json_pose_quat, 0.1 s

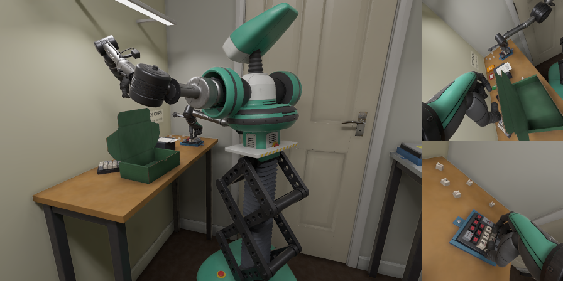R 535 -15 35, 0 0 -100, 53 -85 0, 9, tips 18 29 106, 18 64 108, 7 43 72, -10 40 63, -22 40 56. L 329 439 326, 1 0 -100, -64 77 -1, 16, tips 17 -25 107, 17 -69 108, 7 -43 74, -10 -40 66, -21 -39 60. Base. Camera -607 755 392, 75 -60 -26, -62 -78 0
{"right": {"position": [0.535, -0.015, 0.035], "rotation": [0.000, 0.961, 0.277, -0.002], "gripper": 0.009, "thumb": [0.018, 0.029, 0.106], "index": [0.018, 0.064, 0.108], "middle": [0.007, 0.043, 0.072], "ring": [-0.010, 0.040, 0.063], "little": [-0.022, 0.040, 0.056]}, "left": {"position": [0.329, 0.439, 0.326], "rotation": [0.007, -0.342, 0.940, -0.002], "gripper": 0.016, "thumb": [0.017, -0.025, 0.107], "index": [0.017, -0.069, 0.108], "middle": [0.007, -0.043, 0.074], "ring": [-0.010, -0.040, 0.066], "little": [-0.021, -0.039, 0.060]}, "base": [0.000, 0.000, 0.000]}

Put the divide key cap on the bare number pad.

{"right": {"position": [0.535, -0.014, 0.035], "index": [0.018, 0.064, 0.107], "middle": [0.006, 0.043, 0.074], "ring": [-0.010, 0.040, 0.066], "little": [-0.022, 0.040, 0.058]}, "left": {"index": [0.016, -0.070, 0.107], "little": [-0.022, -0.040, 0.059]}}
